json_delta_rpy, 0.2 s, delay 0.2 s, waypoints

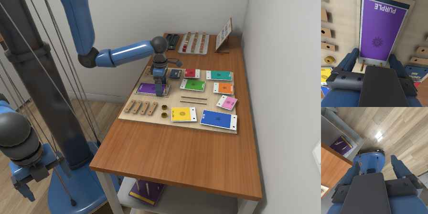R 474 -166 90, 0 0 -100, 0 -100 0, 94. L 268 436 28, 0 0 -100, -59 81 0, 94. Base. Camera 940 -117 626, -60 48 -64, 66 75 -5

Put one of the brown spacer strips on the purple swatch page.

{"right": {"position": {"x": 0.1, "y": 0.0, "z": 0.0}}, "left": {"position": {"x": 0.9, "y": 0.7, "z": 12.7}, "rotation": {"roll": 0.0, "pitch": 0.1, "yaw": -0.1}}, "base": {"forward": -0.3, "left": 0.1, "turn_left": 0.0}}
